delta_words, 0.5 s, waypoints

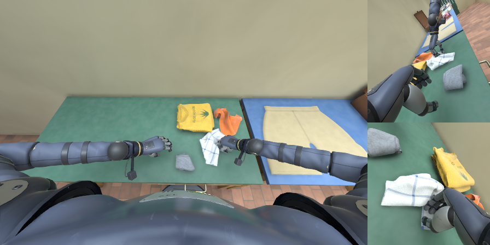R 237 712 255, 1 100 -1, -71 2 70, 13, tips 15 33 124, 21 62 126, 4 60 125, -12 61 121, -28 63 109. L -101 602 199, 23 97 11, -88 26 -39, 45, tips 15 -17 124, 21 -77 125, 4 -77 126, -13 -77 122, -28 -79 109. Base. Head 3 58. Camera 1528, 0 85 53, 100 0 0

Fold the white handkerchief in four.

R right 13 down 1 near 9 tipaway 0 open 1t500500501i500500499r500500500l500500500 L right 0 open 1t500500500i500500500m500500500r500500500l500500500 B500500500 E499500
